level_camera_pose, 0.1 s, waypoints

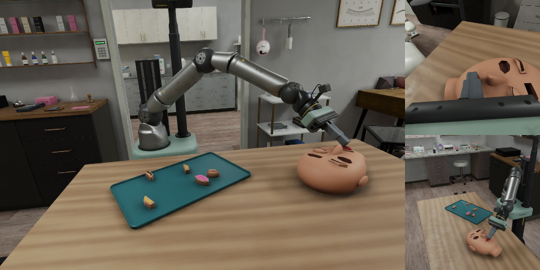R 407 261 609, 48 55 -68, -82 2 -57, 0. Camera 363, -2 34 94, 100 5 0
R602565402548555432418502443000

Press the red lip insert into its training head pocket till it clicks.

R601568402546560434418500443000
